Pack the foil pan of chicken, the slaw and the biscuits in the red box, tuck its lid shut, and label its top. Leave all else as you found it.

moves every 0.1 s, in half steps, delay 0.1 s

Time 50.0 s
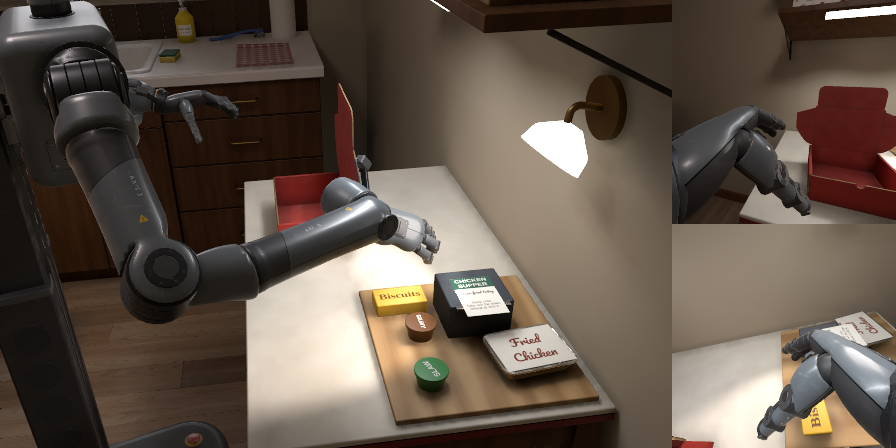C530 R528653508499568574596521482096t517487622i529606624m506607625r482607621e441613415 L423636625566565463429539441096t517513622i529394624m506393625r482393621e315619567

hold
B501500494
B504500480
R501500498 B509500461
L504500500 B512499445
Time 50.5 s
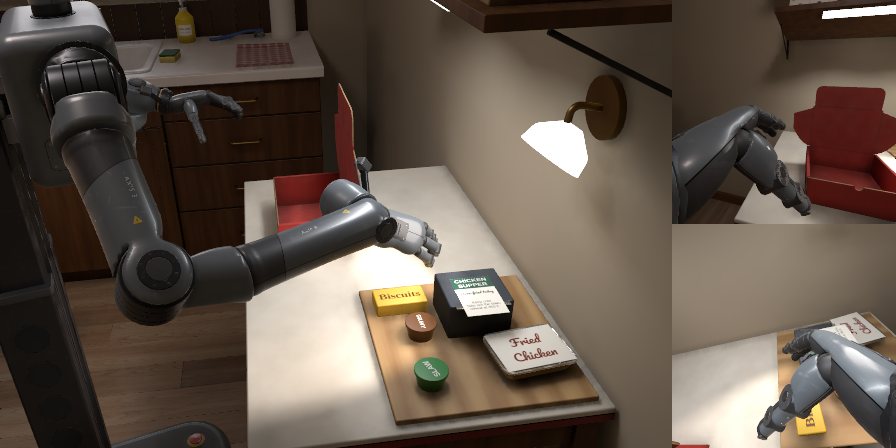C530 R529653503502568574595521478096t517487622i529606624m506607625r482607621e440613414 L427636624565565460427539444096t517513622i529394624m506393625r482393621e317619569

L507500498 B513499438
R501502496 L505500498 B513499441
B511499452
R497498501 B507500467
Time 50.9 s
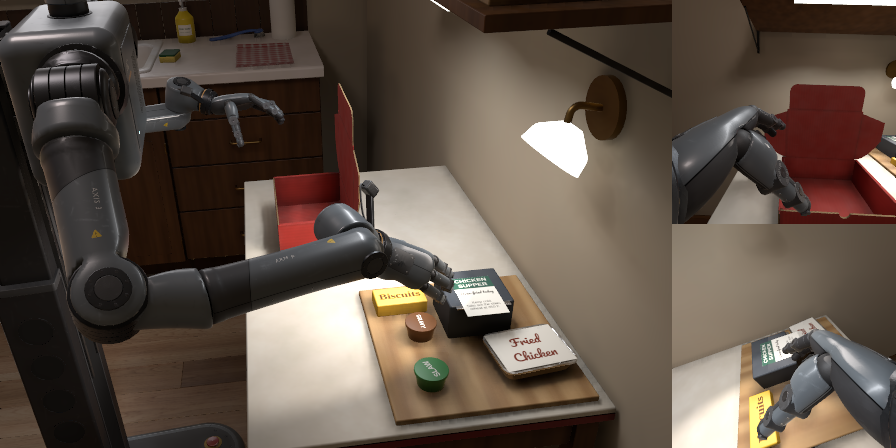C530 R532653476515568572590521461096t517487622i529606623m506607625r482607621e427613406 L454636614557565449418539458096t517513622i529394624m506393625r482393621e333619580

L495500502 B503500486
R498498506 L494500504
hold
hold
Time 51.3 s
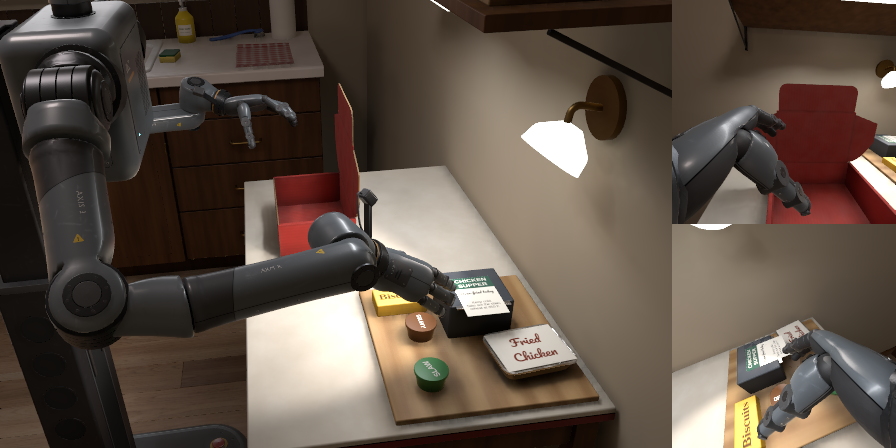C530 R531653471518567572588521458096t517487622i529606623m506607625r482607621e423613403 L459636611554565447416539462096t517513622i529394623m506393625r482393621e340619583

hold
hold
hold
hold
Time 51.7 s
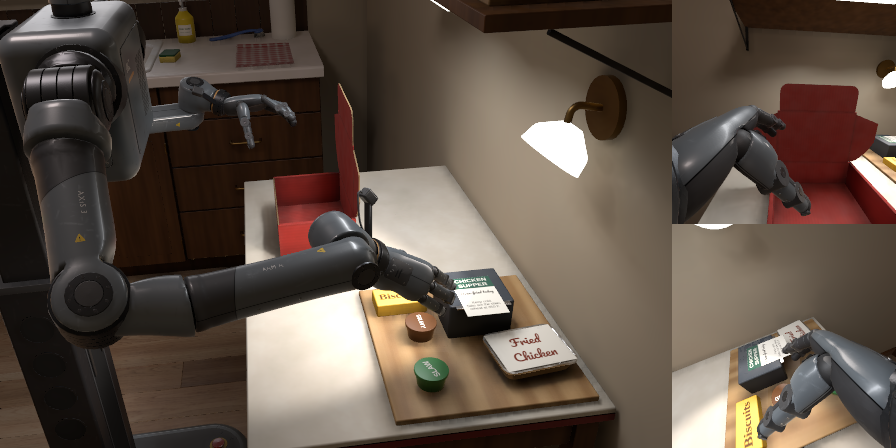C530 R531653471518568572588521458096t517487622i529606623m506607625r482607621e423613403 L459636611555565447416539461096t517513622i529394623m506393625r482393621e339619582

hold
Rt500497499i500504498m500501499
Rt500490495i501512494m500508496r500504498
Rt500482490i502518488m500514491r499508495
Rt500480487i502520486m500516489r498518488
Ri502515487m500516488r498519486
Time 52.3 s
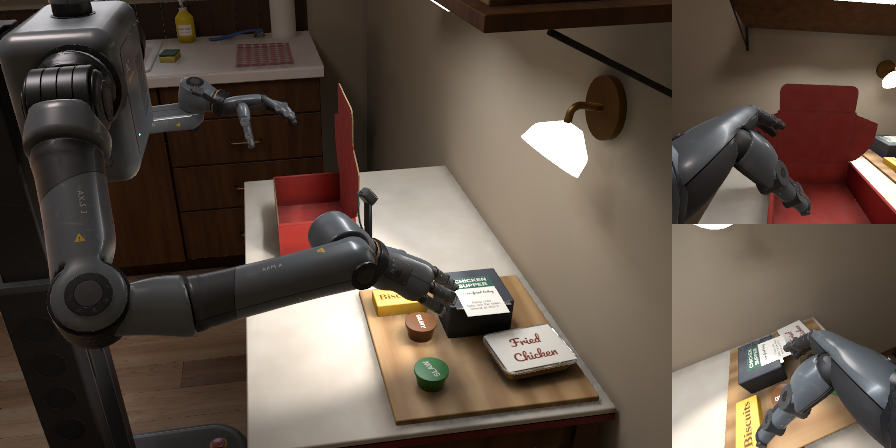C530 R531653471518568572588521458096t517478618i530615620m506614621r482610619e423613403 L459636611555565447416539461096t517513622i529394623m506393625r482393621e339619582

Rt500492493
Rt500496496m500507494r499508493
hold
hold
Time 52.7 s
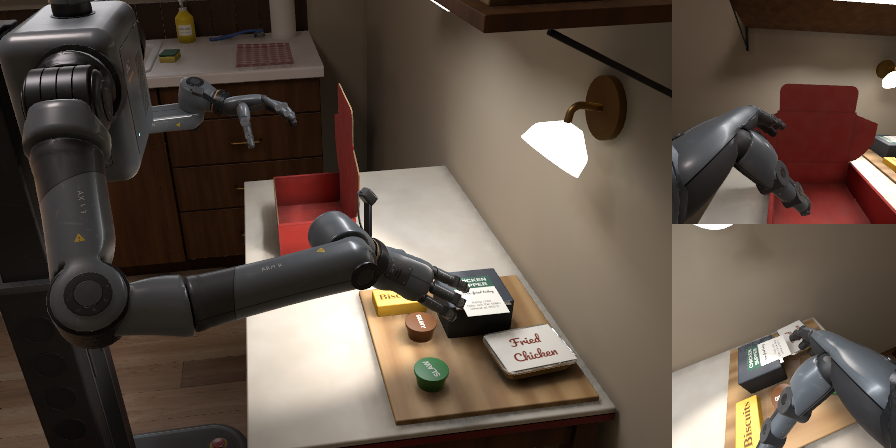C530 R531653471518568571588521458096t517464607i532629607m506629609r480629606e423613403 L459636611555565447416539461096t517513622i529394623m506393625r482393621e339619582

Lr500501500
R499500502 Lr502518501
Lr504547491
Lr505563462
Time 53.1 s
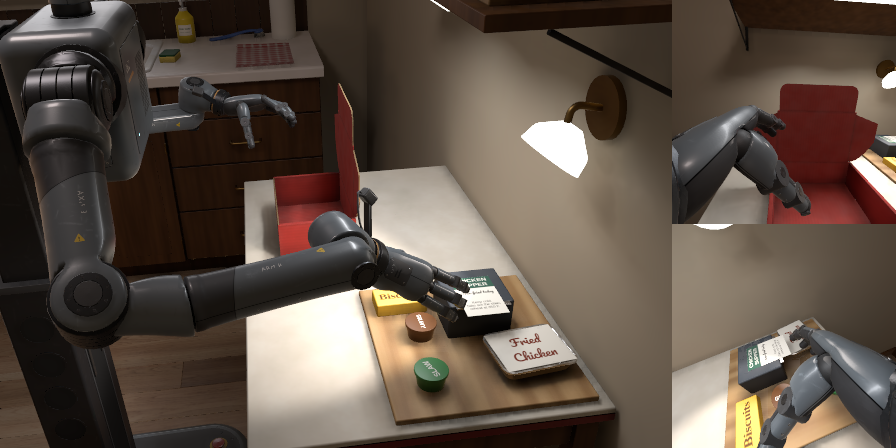C530 R531653471518568571588521458096t517463606i532630607m506631607r480631604e423613403 L459636611555565447416539461096t517513622i529394624m506393625r483403622e340619583

Lr503547446
hold
hold
hold
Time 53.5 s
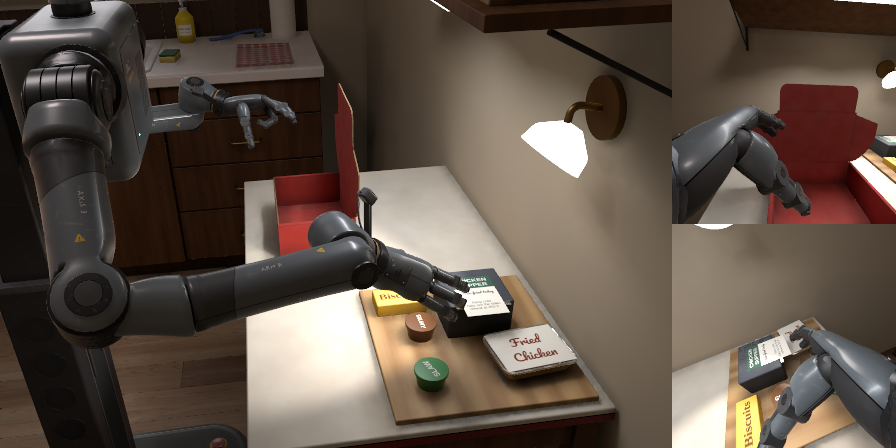C530 R531653471518568572588521458096t517463606i532630607m506631607r480631604e423613403 L459636611555565447416539461096t517513622i529394623m506393625r487460570e339619583

R504486491518508503500 L509486531504490480500t500498501i500502501m500502500r500500498
R507470481539518504500 L521474566503478460500t500493502i499507501m500508500
R508464473550524504500 L527470579493468457500t500489502i499511501m500512500e552548460
R510460474556526505500 L526470583482460459500t500486501i499512500m500512500e542532474
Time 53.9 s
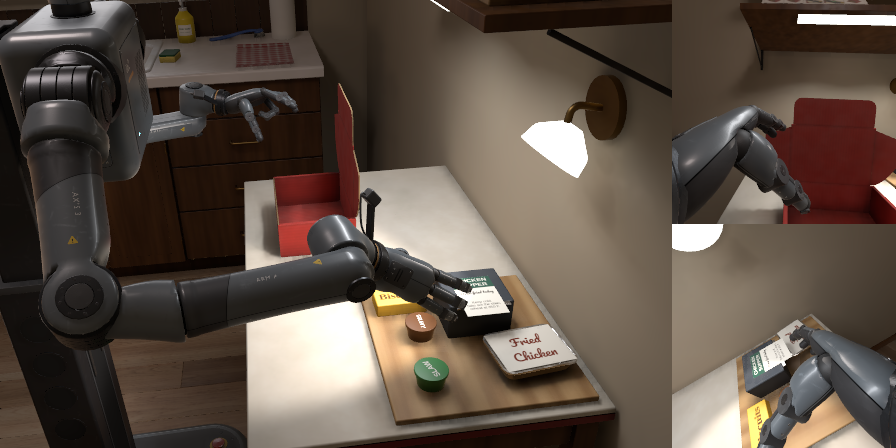C530 R532648469524553581584531455096t517463606i532630607m506631607r480631604e421614403 L462632621571553454430554453094t517509623i529399625m506398625r487460567e345624578

R508460480560526506500 L521474583466456467500t500490500i499511500m500512500e527520485
R508464486560524506500 L519478578454456476500i500505500m500505500e518512492
R508470490560524506500 L517482571447458482500i499505500m500505500e521514491
R507474494562524507500 L520484566448458486500t500498498m500504500
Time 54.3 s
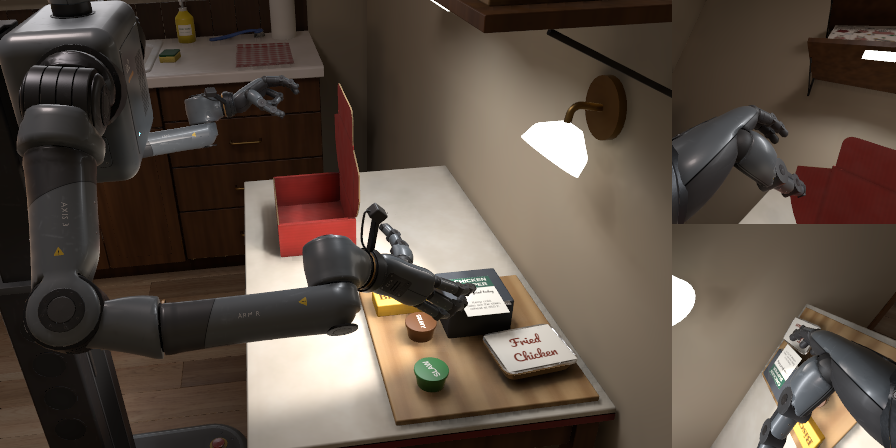C530 R535639465539516591573555460096t517463606i532630607m506631607r480631604e413620407 L467625639592524470462548421070t517496625i527411625m506410625r487460567e352629575

R506482496561522509500 L522486560451456487500t500501500i500503500
R507484498560520511500 L522488554459454490500t500488500i499508500m500509499r500500498
R508490501561518513500e483538560 L519490544470452495500t500499500i500501500m500501500r500499500
R508494501561520513500 L517490534482452502500t500490500i500504500m500504500r500500499
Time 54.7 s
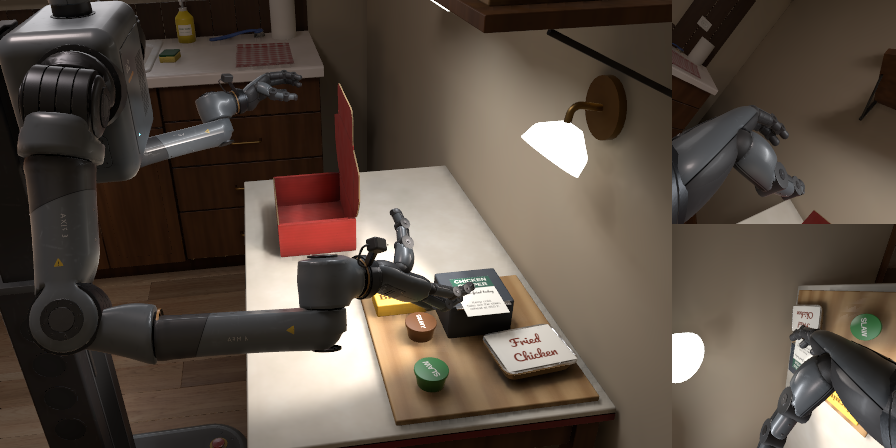C530 R537633463553478582563575479096t517463606i532630607m506631607r480631604e408628417 L471622653600509497495520402059t517492624i527417625m506417624r487460566e359633571

R508496501561518515500 L517492524494454510500t500502500i500496500m500496501r500500501e563520465
R511498500560516517500 L513492516502456518500e544512487
R510500502559516519500 L508494507510460530500m500497500e511504528
R511504504559514519500 L506494502514466542500i500499500e485496565
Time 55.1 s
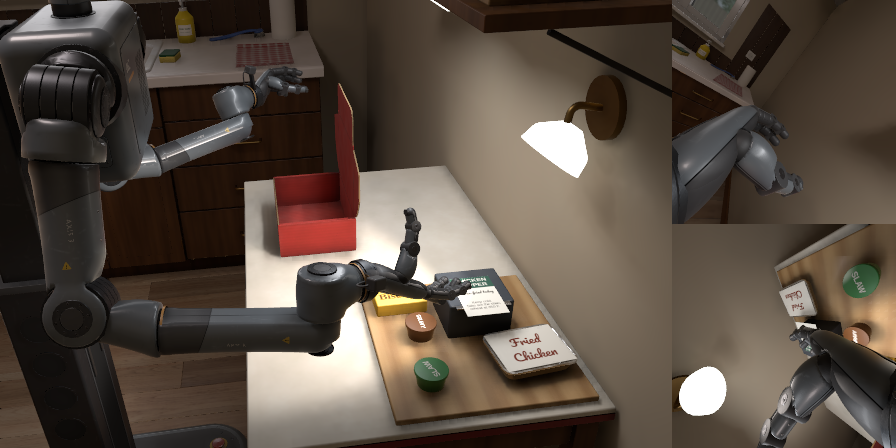C530 R539632462567452557552585510096t517463606i532630607m506631607r480631604e406635430 L474621659593519530527518405060t517491624i527414625m506414625r487460566e371638565

R512506502560512521500 L504496501513472550500e480486591
R513506501560512523500 L503500499511478554500e492486587
R515508499558510523500 L503502497510488557500
R517508496560510523500 L505502493505496558500
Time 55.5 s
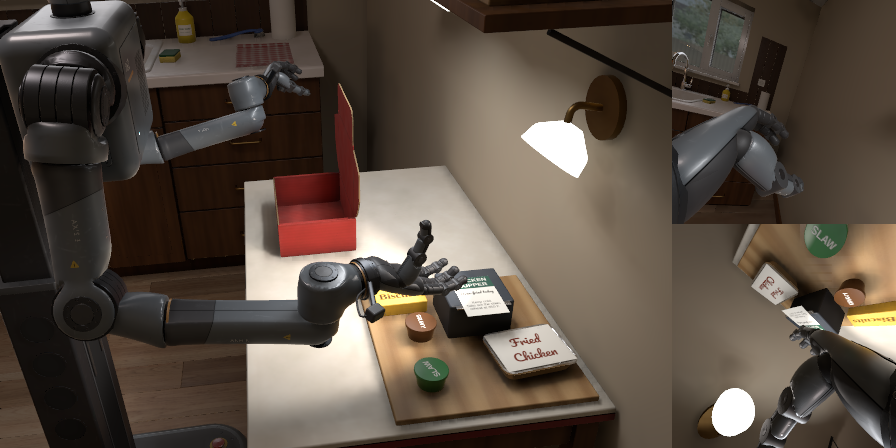C530 R542633461580445526541580544096t517463606i532630607m506631607r480631604e406637437 L474622660573547550533539414062t517492624i527414625m506414625r487460567e369636581

R517508494559510525500 L505502493503502557500e519492544
R517508496558508527500 L503504497501508558500e515486551
R519504496558508527500 L502504501498516559500
R519502496558508527500 L504504501496522559500
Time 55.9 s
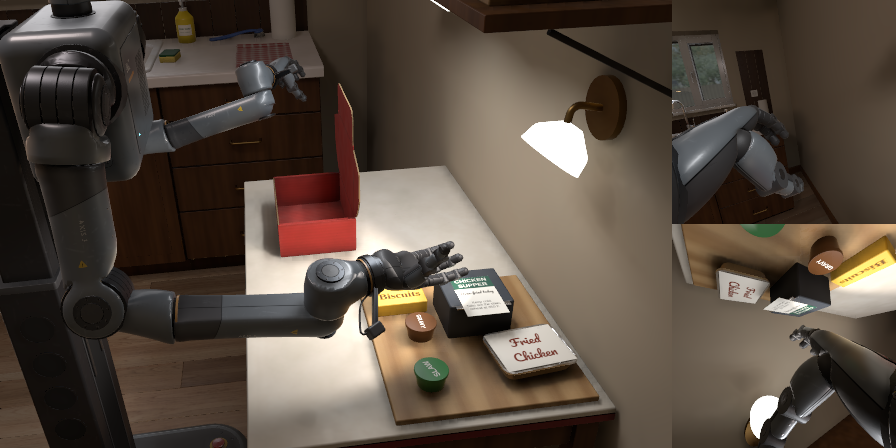C530 R547635459590457497531559574096t517463606i532630607m506631607r480631604e408638439 L475623659548573549510550414062t517492624i527414625m506414625r487460567e373634591

R519500495558508527500 L504504501495528558500e509476559
R522500493558508527500 L503500499495532558500
R523496492558510527500 L501496498493538555500
R522494493556512526500 L503492499492542553500
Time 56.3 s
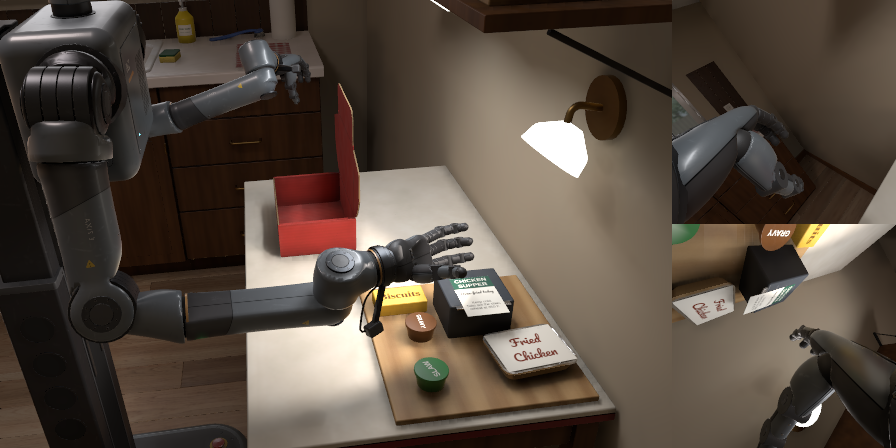C530 R552636457596482477528527592096t517463606i532630607m506631607r480631604e413636435 L474625658521590538470543415062t517492624i527414625m506414625r487460567e375629604

R519492495556512526500 L501492498490546548500e503456559
R521492495557512529500 L497490497489550545500
R523498496555516530500 L495488492488554541500
R523502496552518531500 L496486488486556535500
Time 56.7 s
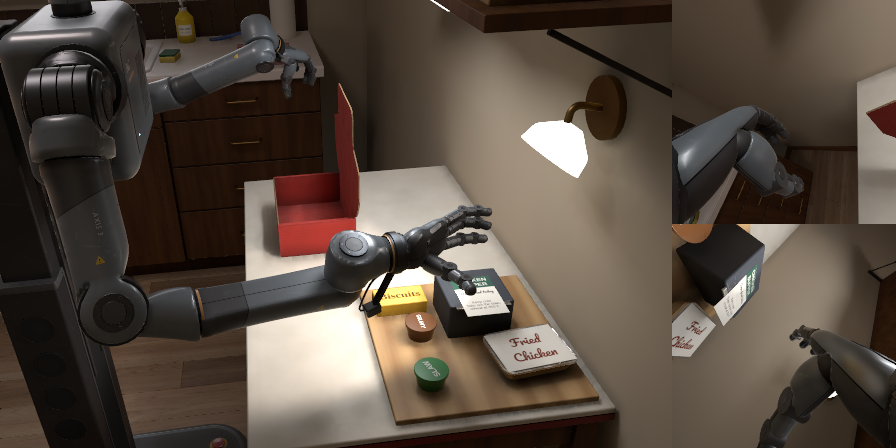C530 R557636456593515467535492593096t517463606i532630607m506631607r480631604e419632426 L474623657499596528429519432062t517492624i527414625m506414625r487460567e376620616

R523506496551520535500 L492486486484558530500
R523512496548522538500 L491486486482562523500
R524520494544524541500 L487486484481564516500
R527524491541526544500e554472493 L484488485481564510500
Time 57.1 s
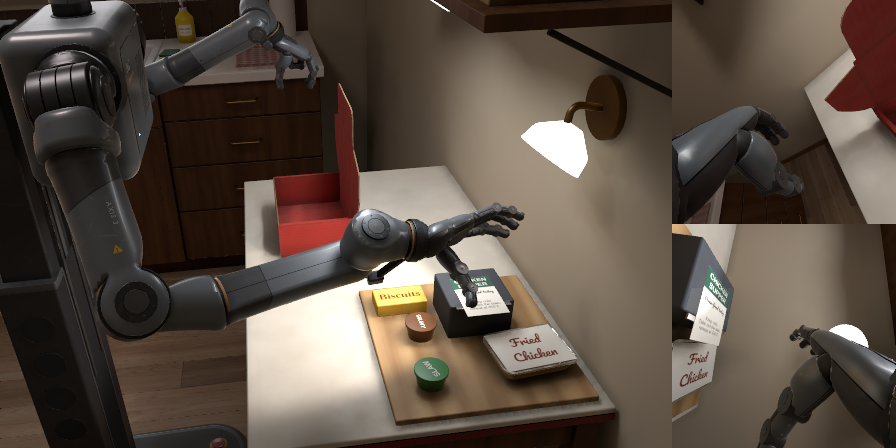C530 R561639455578551465555470578096t517463606i532630607m506631607r480631604e429625419 L472620653489597520405495470062t517492624i527414625m506414625r487460567e376612623

R530522490538528545500e559474504 L482490485480564501500
R532520489536530544500 L482492486479564494500e489494502
R536512484537532542500 L484492487481562484500e486500497
R536506484537532542500 L483492489482558476500
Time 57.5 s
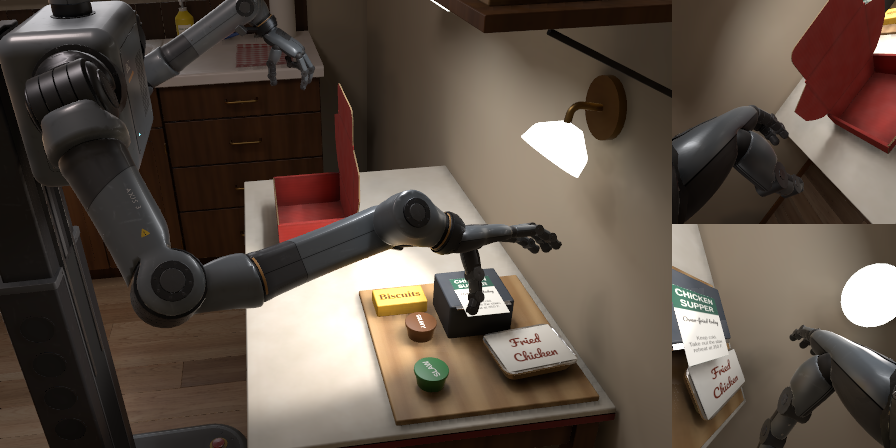C530 R567646453548583471579473555096t517463606i532630607m506631607r480631604e442619419 L468618650497599511402495520062t517492624i527414625m506414625r487460567e374610625

R533496487538530541500 L485494490484552470500
R528490494539530539500 L486496492487546467500
R523486502536526533500 L487496495490538466500
R517484507530518527500 L489496496493530469500
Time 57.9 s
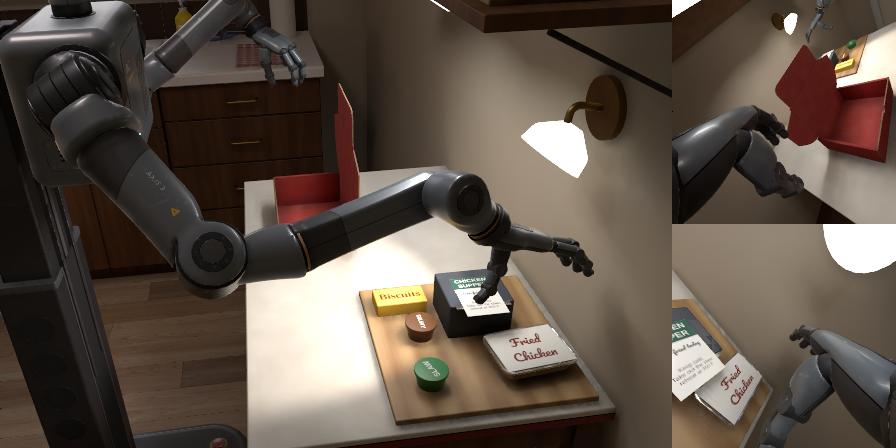C530 R573646452515598491595488529096t517463606i532630607m506631607r480631604e456612425 L466616648522598497418520554062t517492624i527414625m506414625r487460567e373614621

R509490505518510515500 L493498497495518481500
hold
hold
hold
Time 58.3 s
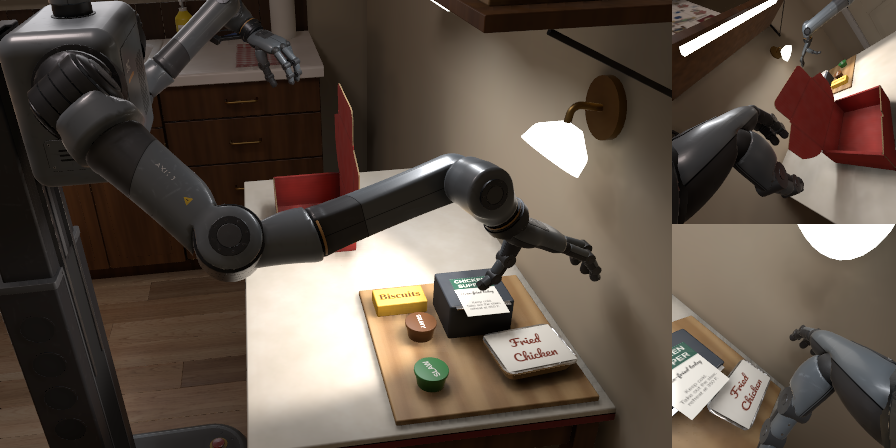C530 R574644453505600501598495521096t517463606i532630607m506631607r480631604e462609429 L465616647533594491428531562062t517492624i527414625m506414625r487460567e374617619

R500504500 L500504500
R500518500e499516497 L500518500e502516501
R500534500e499534497 L500534500e502534501
R500546500e498544499 L500546500e500544500
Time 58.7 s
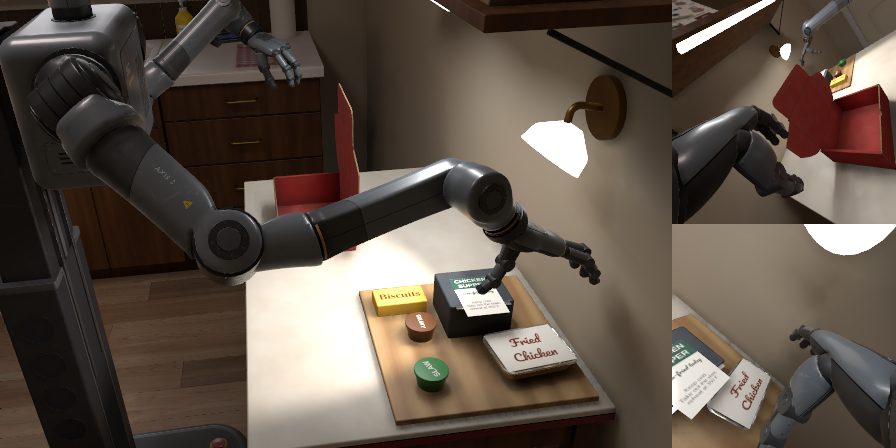C530 R574647453505600501598495521096t517463606i532630607m506631607r480631604e462610429 L465619647533594491428531562062t517492624i527414625m506414625r487460567e374618619

R500550500e499544502 L500550500e499544497
R499546502e499542502 L499546502e501542498
R499540502e500540500 L499540502e500540500
R500536500e500540500 L498536499e499538502
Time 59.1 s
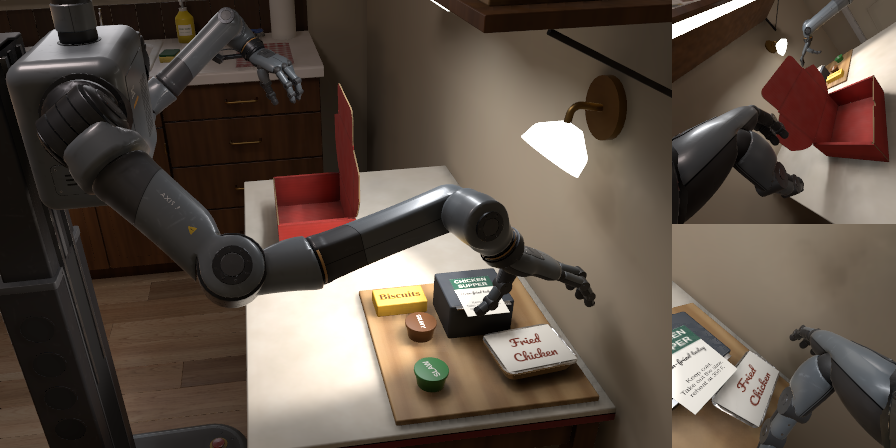C530 R574657453505600501598495521096t517463606i532630607m506631607r480631604e461620429 L465629647533594491428531562062t517492624i527414625m506414625r487460567e374628618

R500526500e501536498 L498526499e502534505
hold
hold
hold
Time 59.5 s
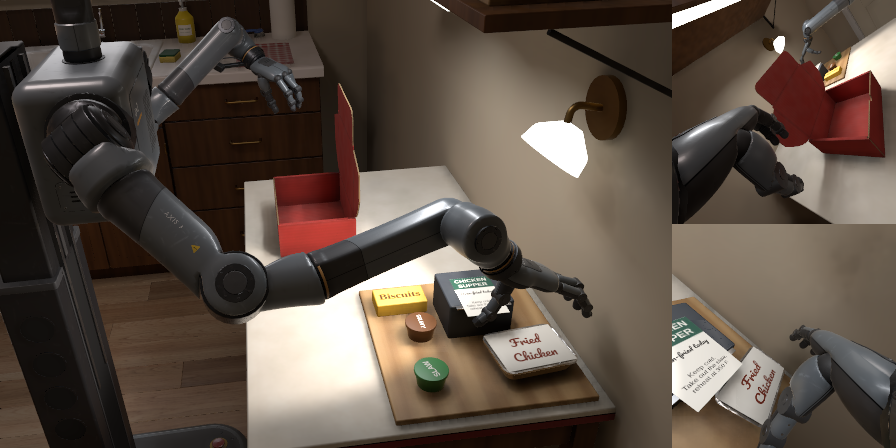C530 R574662453505600501598495521096t517463606i532630607m506631607r480631604e462627429 L465633647533594491428531562062t517492624i527414625m506414625r487460567e374635619

R499502497 L501502498
hold
R503508503
R511530517499500502500
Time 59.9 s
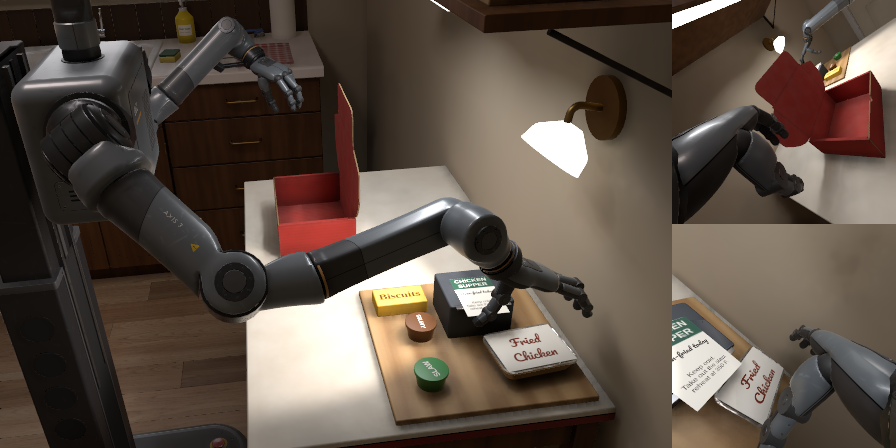C530 R574662453505600501598495521096t517463606i532630607m506631607r480631604e462626429 L465633647533594491428531562062t517492624i527414625m506414625r487460567e374634619

R516550530499502502500
R518558531499502502500 L499500502
R515558523
R509556510
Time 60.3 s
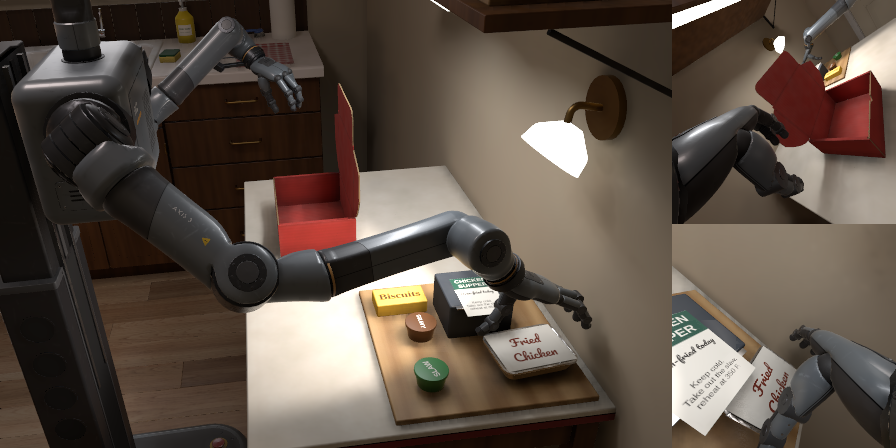C530 R578673459503600501598497521096t517463606i532630607m506631607r480631604e464627435 L465633647533594491428531562062t517492624i527414625m506414625r487460567e374635619

R504552501
R503542499
R501532498 L501500498
R500522500
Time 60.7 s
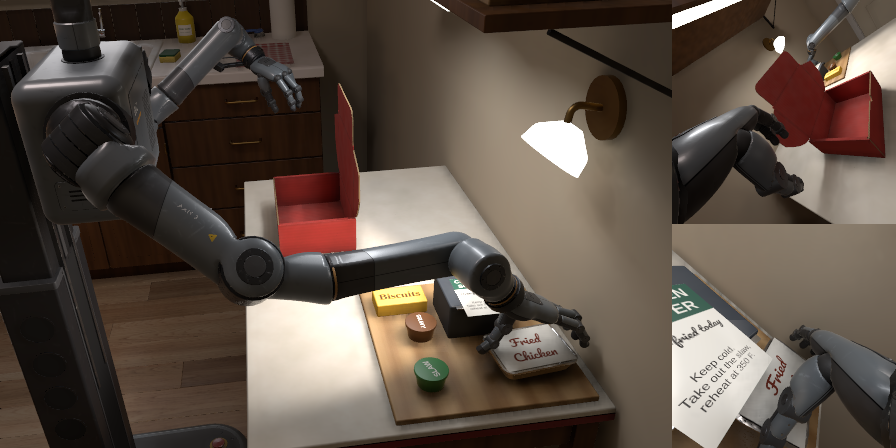C530 R579683459503600501598497521096t517463606i532630607m506631607r480631604e466627440 L465633647533594491428531562062t517492624i527414625m506414625r487460567e374634619

R500512500 L500500500
R500504500
hold
Rt500501501i500498502m500499501r500499501
Rt500506505i499493506m500494506r501493506
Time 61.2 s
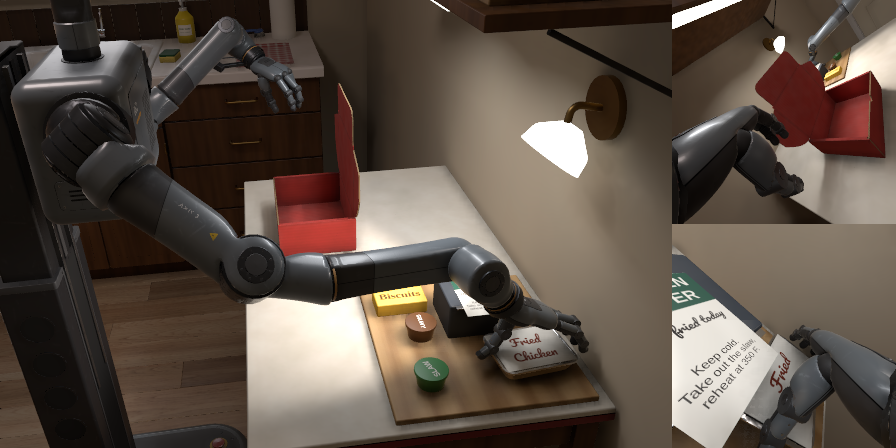C530 R579685459503600501598496521096t517463606i532630607m506631607r480631604e466627441 L465633647533594491428531562062t517492624i527414625m506414625r487460567e374634619

Rt500510509i499487510m500488510r501488510
R499502502t500511509i498487510m500488510r501488509
Rt500510507i499492506m500487509r501488509 L500500500
Rt500503503i500497502m500498501r500499501
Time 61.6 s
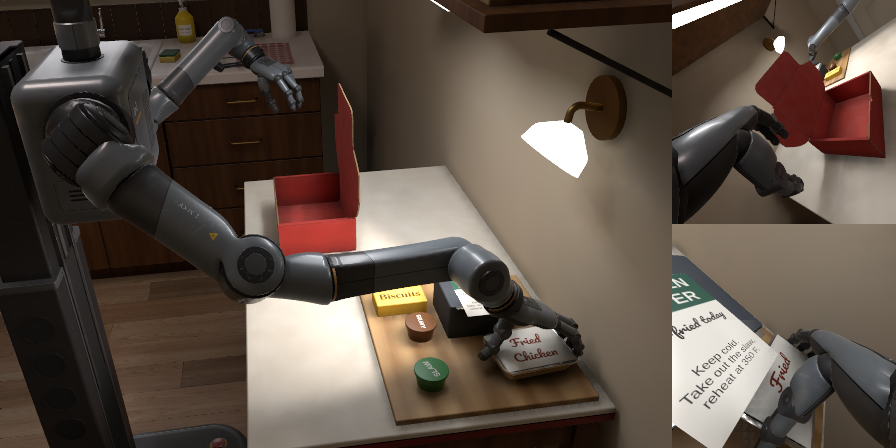C530 R579685460504600500598496521096t517468612i531622614m506622616r480622612e466627441 L465633647533594491428531562062t517492624i527414625m506414625r487460567e374634619

Rt500505503i500496502m500501498r500498501
Rt500507504i500495502r500496502
Rt500506502r500496502 L500500500
Ri500495502m500499500r500497501
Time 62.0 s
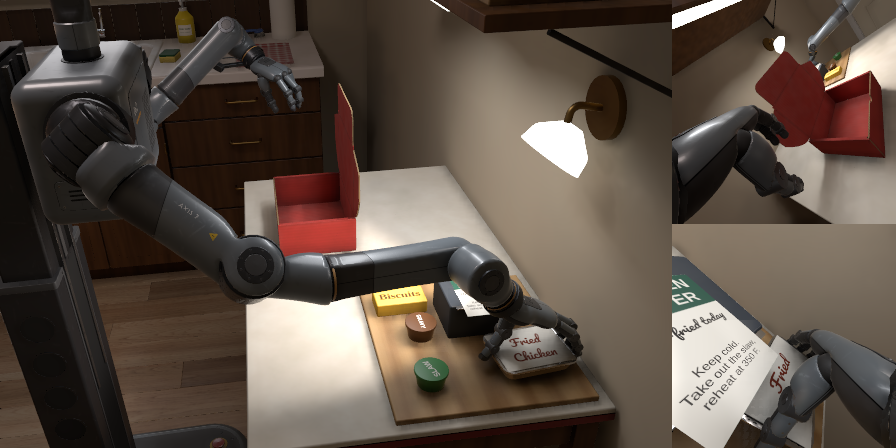C530 R579685460504600501598496521096t516469612i531621615m506621616r481621613e466627441 L465633647533594491428531562062t517492624i527414625m506414625r487460567e374634619

Rr500497501
hold
Rr500498501
R499506497 L503500499
R493506491501508498500
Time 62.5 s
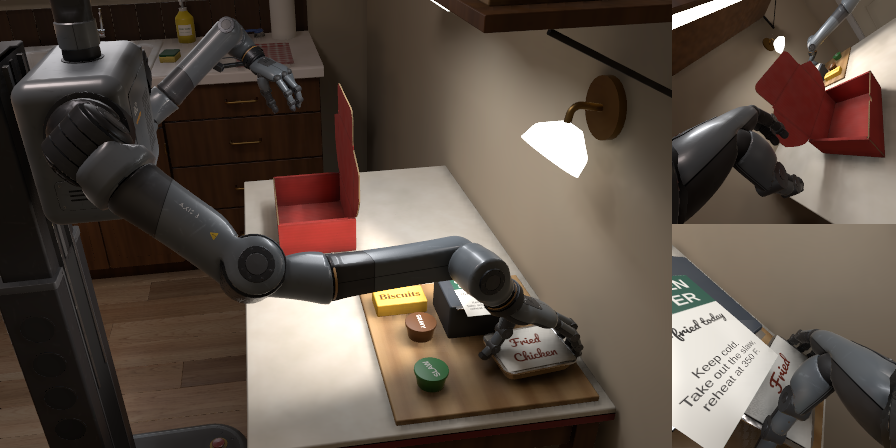C530 R579685460503600500598497521096t516469611i531621615m506620616r481621613e466627441 L465633647533594491428531562062t517492624i527414625m506414625r487460567e374634619

R483506483501516498500
R477506476500522500500
R475506475500528500500
R477506476501532498500
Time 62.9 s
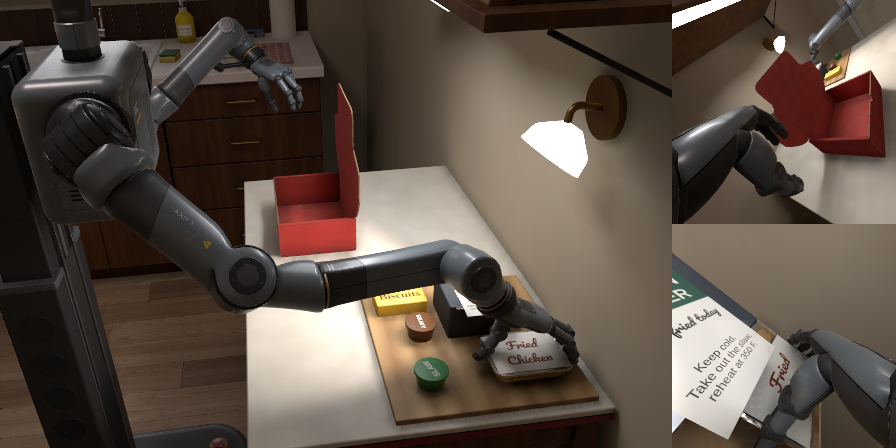C530 R575685456503600500600497508096t517469612i531621614m506621616r481622613e463630439 L465633647533594491428531562062t517492624i527414625m506414625r487460567e374634619

R482506480501534498500
R483506483501536498500
R484506485501536498500
R486506486499534497500
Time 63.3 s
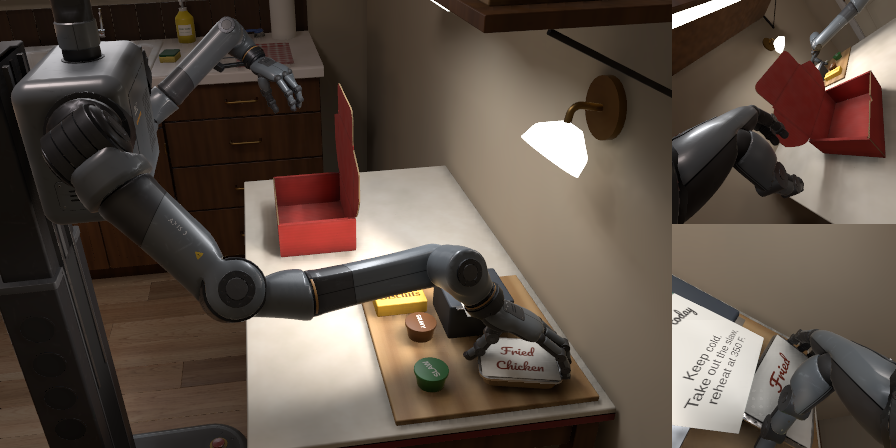C530 R572685452503600500598497482096t517469612i531621614m506621616r481622613e459635439 L465633647533594491428531562062t517492624i527414625m506414625r487460567e374634619

R487506489498534499500t500506504i500495502m500498501r500498501
R488506487500536500500
R489506489501536498500 L500500500
R491506490499534497500
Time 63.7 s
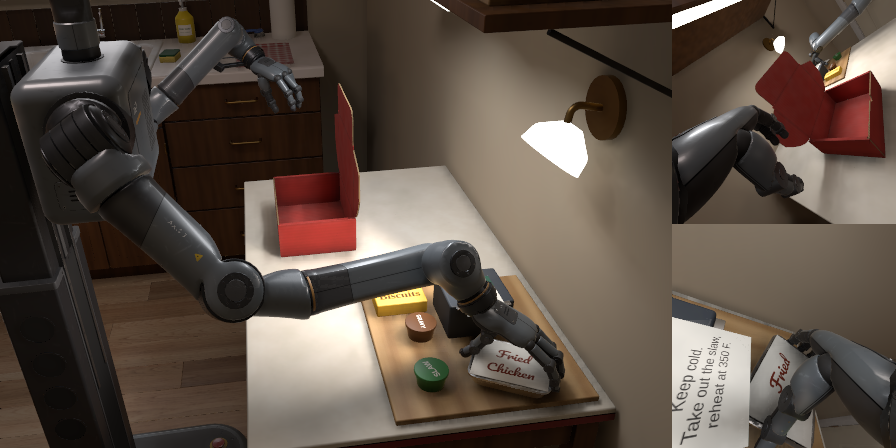C530 R569685450502600499590498457096t516469612i531621614m506620616r480622613e458637442 L465633647533594491428531562062t517492624i527414625m506414625r487460567e374634619

R492506488499534497500
R493504491498526499500
R497504497i500496502m500499500r500499500
R501504498499504497500t501502502i500498501
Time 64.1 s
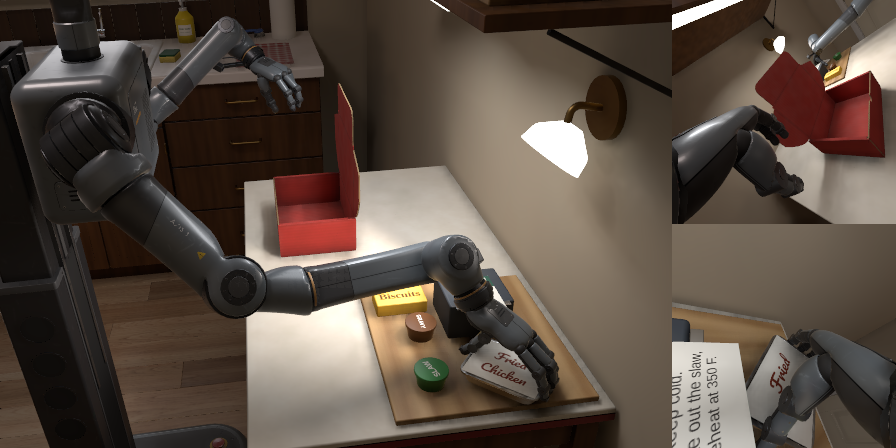C530 R567685448502600499580498440096t516469612i531621614m506620616r480622612e458637445 L465633647533594491428531562062t517492624i527414625m506414625r487460567e374634619

Rt500500499i500501500m500501500r500501500
Ri500501499m500501499r500501499
R500504500t500499497i500502498m500502498r500502499
Rt501499498i500502498m500503498r500502498
Rt501497497i501504496m500505496r500504497
Rt502496497i501507494m500509493r499507494
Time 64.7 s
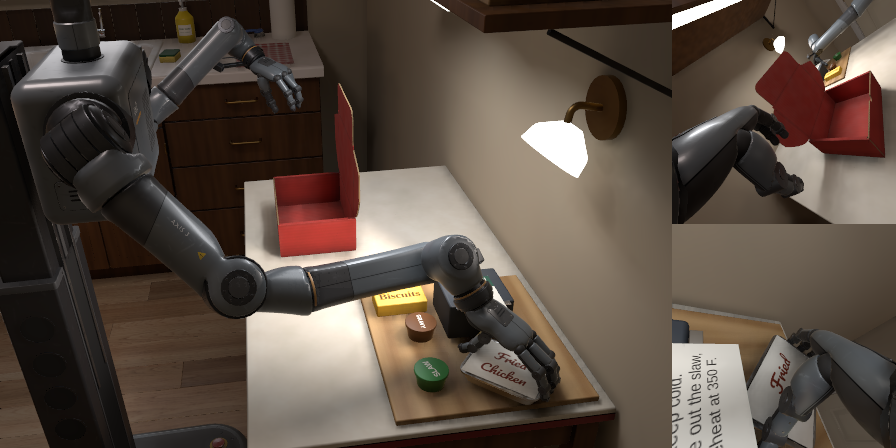C530 R568685448503600499579497439096t515466608i531623612m506622615r480624611e458637445 L465633647533594491428531562062t517492624i527414625m506414625r487460567e374634619

Rt502496497r499507493
R499502497t502497498r500504495
Ri500501500m500501500r500500499
R500486500t502498499i500499501
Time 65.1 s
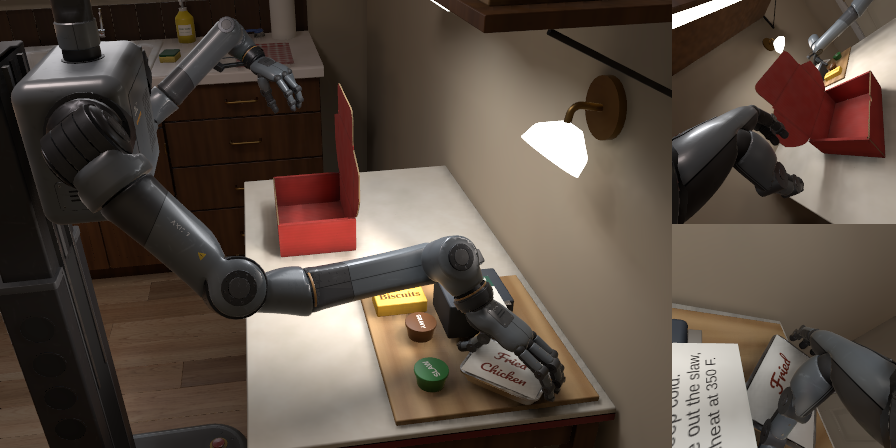C530 R568685448503600499579497439096t516463606i532629607m506631608r479631604e458637445 L465633647533594491428531562062t517492624i527414625m506414625r487460567e374634619

R500466500498498499500t501500499m500499501
R503456499498484499500t500501501i500498501m500499500r500497503
R504460495500466500500t499504503i500497502m500498501r501495504e491496462
R503470493501456498500t499503502i500496503m500496503r500497502
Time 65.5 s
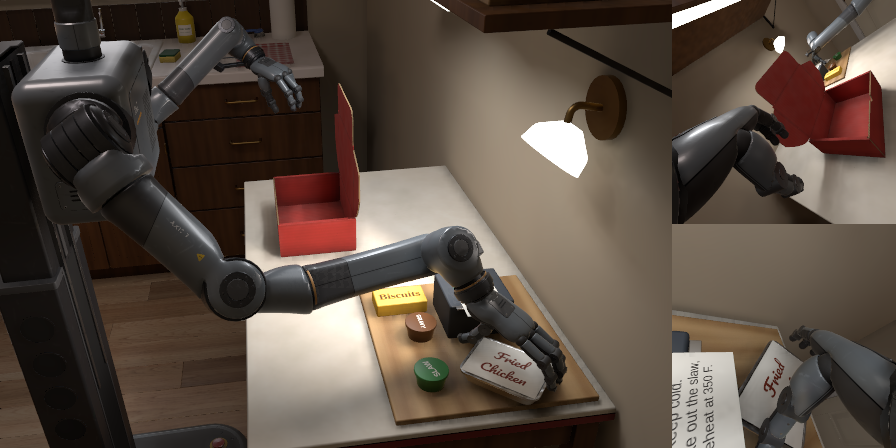C530 R568680448503600498582496443096t518463607i532628608m506630609r480629605e457637443 L465633647533594491428531562062t517492624i527414625m506414625r487460567e374634619

R503476493501450498500t499505503i499496504m500495504r500496503
R505480493501448498500t500504504i500496504m500495504r500497503
R505484493501448498500t500503504i500501500m500501500r500496504
R505488493500448500500t500503502i500498501m500499501
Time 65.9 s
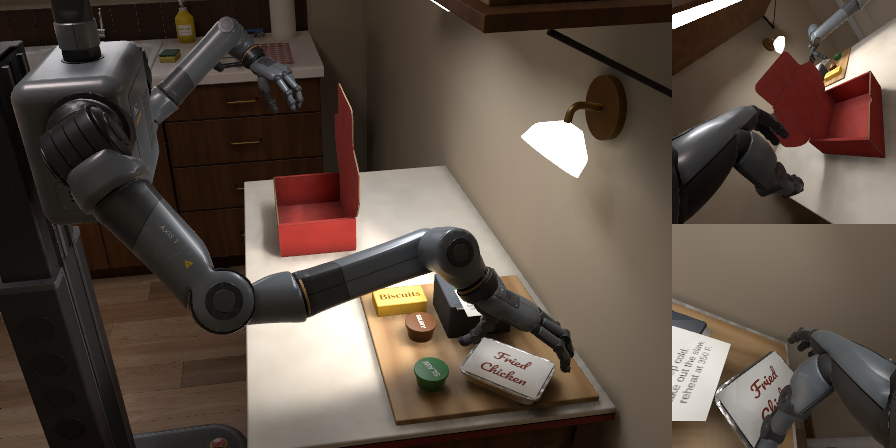C530 R569674446505600499597495477096t517468610i531624612m506625612r480624609e455636434 L465633647533594491428531562062t517492624i527414625m506414625r487460567e374635619

R505490493500448500500t500501502i500496503m500497503r500497502
R503490493503448499500t500503503i500498501m500499500 L501500498
R503492493503448499500t500503502i500497501m500499500r500498501
R504494495501448498500t500500501i500497502m500497503 L500500500
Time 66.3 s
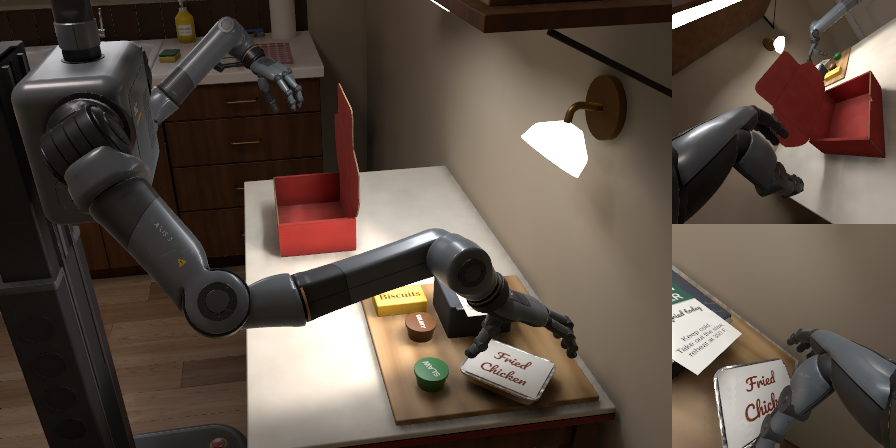C530 R570672445505600502598494517096t517471614i531621614m506623614r481621612e455631427 L465633647533594491428531562062t517492624i527414625m506414625r487460567e374635619

R503496497500448500500t500501501i500499501m500499501r500498501 L499500502
R504494495500448500500t499502501i500499501m500499500
R504496495501448498500t499500500i500498501m500496502r500498502
R502496494501448498500i500499500m500499501r500499501
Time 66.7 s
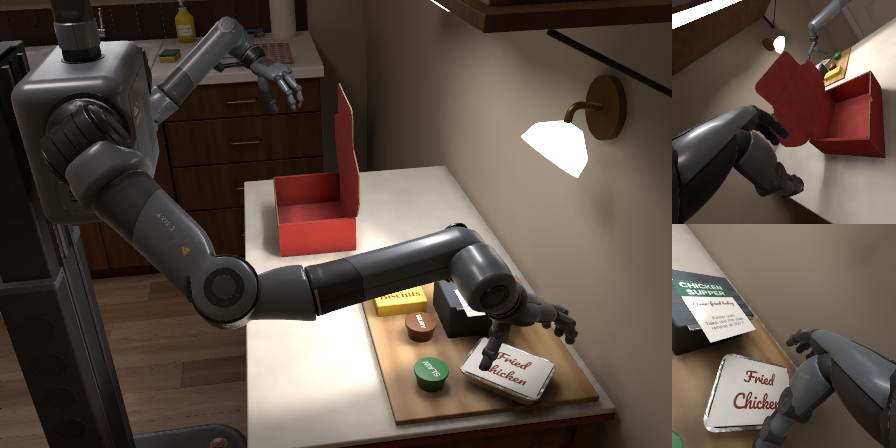C530 R570670444505600504584494554096t517473616i531620615m506622615r481619613e461624425 L465633647533594491428531562062t517492624i527414625m506414625r487460567e374635619

R502496494500448500500t500497498i500501499m500501500r500501500
R503496497500464500500t500501500i500502499m500501500r500499500
R502496501501486498500i500500501m500499501
R498500499t500506503i500497502m500497501r500499500 L500500500
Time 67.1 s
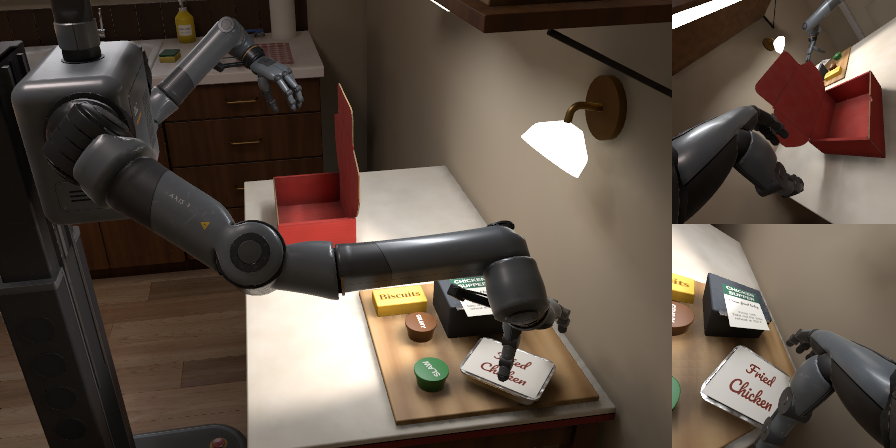C530 R571670444505600507560492580096t516472615i531619614m506622616r481619614e470614430 L465633647533594491428531562062t517492624i527414625m506414625r487460567e374635619

R497500497t500501501i500498502m500497502
Rt500502501i500499500m500499500
R487506510499496502500t500499500i500501500m500501500
R473512526499490502500t500503501i500498501m500499500
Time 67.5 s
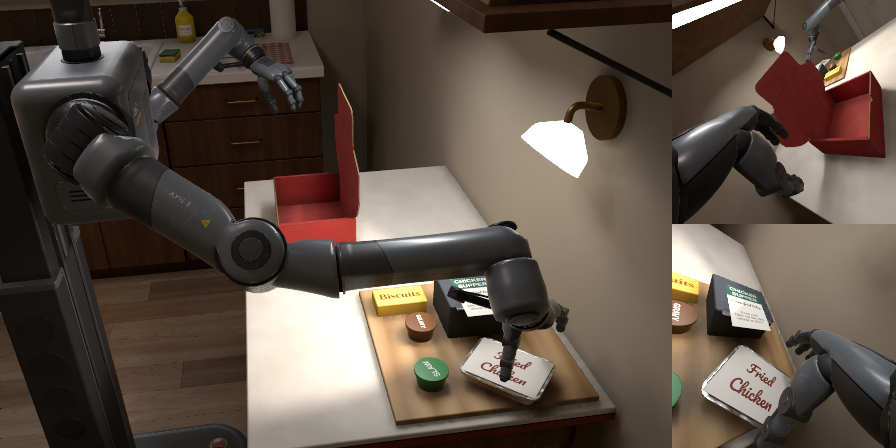C530 R571670443505600507559492580096t517476617i530618616m506619617r481618614e470614430 L465633647533594491428531562062t517492624i527414625m506414625r487460567e374635619

R471526525500492500500t500508503i500495502m500498500
R482538512t500502500i500497502m500497503r500498502
R494542504500498500500t500497498i500501500m500500501r500500501
R500538500r500501500
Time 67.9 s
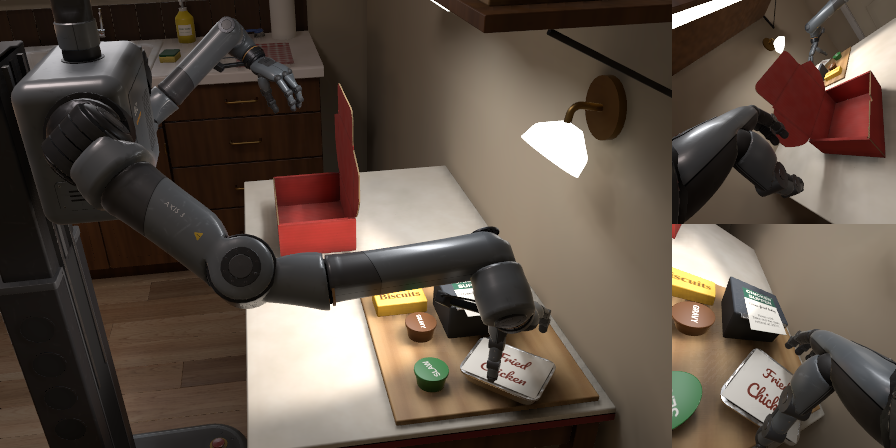C530 R566675448504600507555492583096t517481619i530614618m506617618r481617614e466620428 L465633647533594491428531562062t517492624i527414625m506414625r487460567e374635619

R502532501r500501499
R500526500
R498516499
R500506500 L498500499
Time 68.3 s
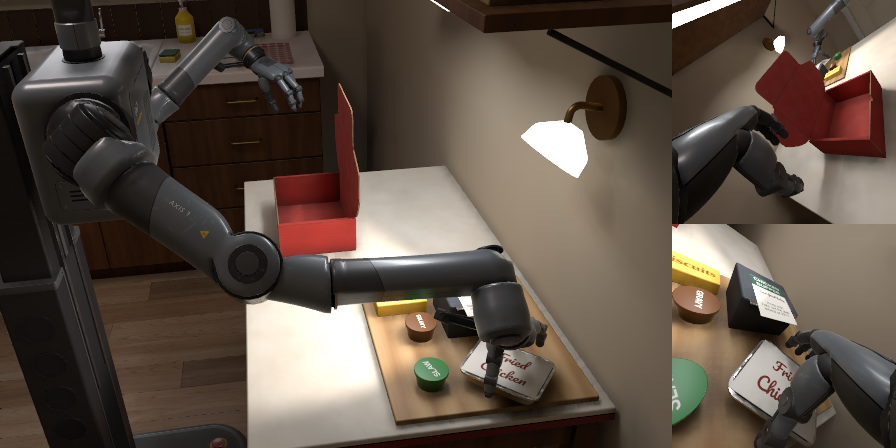C530 R566682448504600507554492584096t517476616i530617617m506618618r481618614e467620431 L465633647533594491428531562062t517492624i527414625m506414625r487460567e374635619

R500500500
Rt500501500i500498501m500498501
Rt500507503i499493504m500493504r501494504
Rt500512506i499488507m500488506r501489507
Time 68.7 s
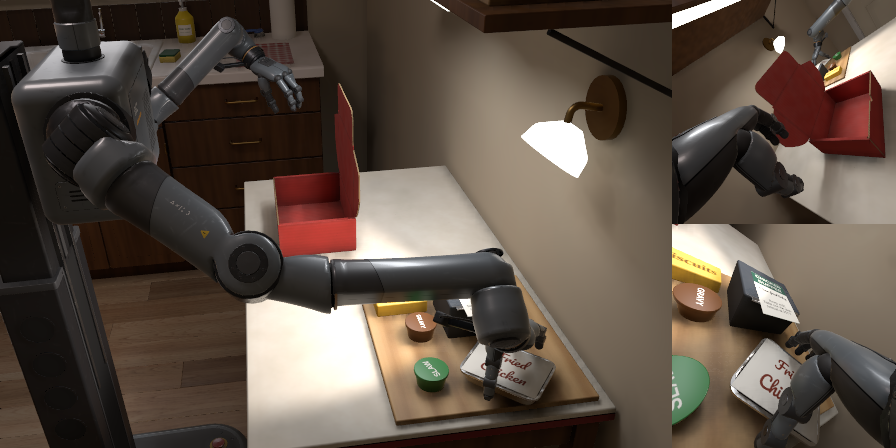C530 R566683448504600507554492584096t517476616i530617617m506618618r481618614e467620432 L465633647533594491428531562062t517492624i527414625m506414625r487460567e374635619

Rt500511506i499489506m500488505r501489506
Rt500506503i499489504m500489503r501488503
Rt500504502i499495502m500497501r500495501
Rt500501500i500501500m500499500r500495500
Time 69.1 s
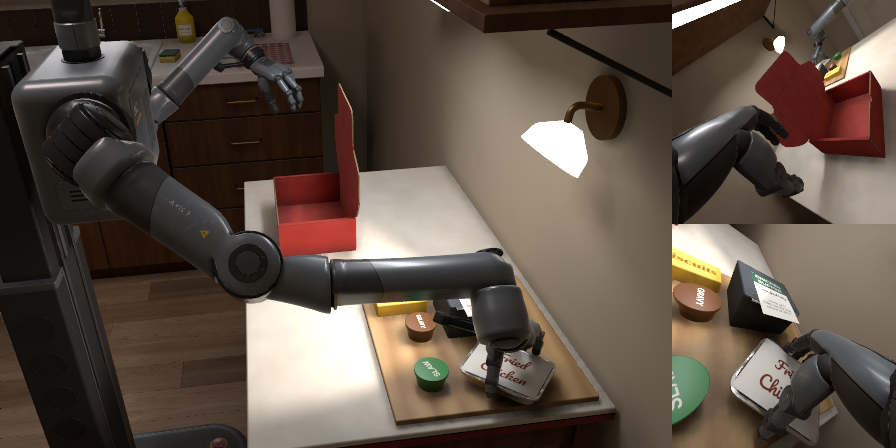C530 R566683448504600507554492584096t517486621i529606623m506605624r482606621e467620432 L465633647533594491428531562062t517492624i527414625m506414625r487460567e374635619

Rt501509503i500499501m500499501r500497500
Rt501515504i500494502m500496500r500498501
Rt501519505i499491503m500495501r500497501
R500502500t500516504r500496501
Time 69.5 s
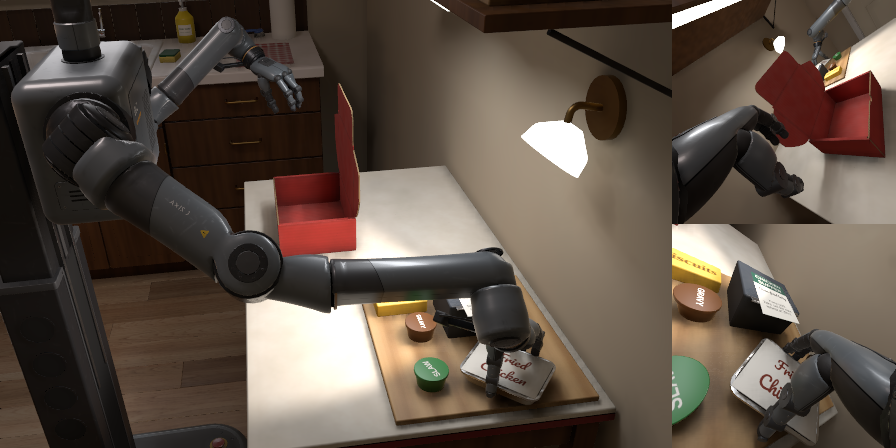C530 R566683448504600506554492584096t517487622i529606623m506603625r482603621e467620432 L465633647533594491428531562062t517492624i527414625m506414625r487460567e374635619

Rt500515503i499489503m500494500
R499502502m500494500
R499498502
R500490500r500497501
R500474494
